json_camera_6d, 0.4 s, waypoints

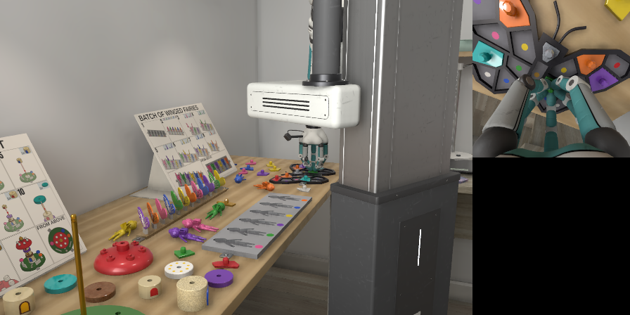R 287 35 1617, 2 98 21, 74 -15 66, 11, tips 0 -13 145, 12 -3 145, 7 11 145, -8 12 146, -14 -4 146. Base. Camera 407, -2 -98 -21
{"arm": {"position": [0.287, 0.035, 1.617], "rotation": [-0.677, -0.142, 0.722, 0.736, -0.153, 0.660], "gripper": 0.011, "thumb": [0.000, -0.013, 0.145], "index": [0.012, -0.003, 0.145], "middle": [0.007, 0.011, 0.145], "ring": [-0.008, 0.012, 0.146], "little": [-0.014, -0.004, 0.146]}, "base": [0.000, 0.000, 0.000]}

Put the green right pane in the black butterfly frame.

{"arm": {"position": [0.287, 0.037, 1.617], "rotation": [-0.677, -0.141, 0.722, 0.735, -0.154, 0.660], "gripper": 0.014, "thumb": [0.000, -0.015, 0.145], "index": [0.013, -0.004, 0.145], "middle": [0.008, 0.011, 0.144], "ring": [-0.009, 0.011, 0.145], "little": [-0.015, -0.004, 0.145]}, "base": [0.000, 0.000, 0.000]}
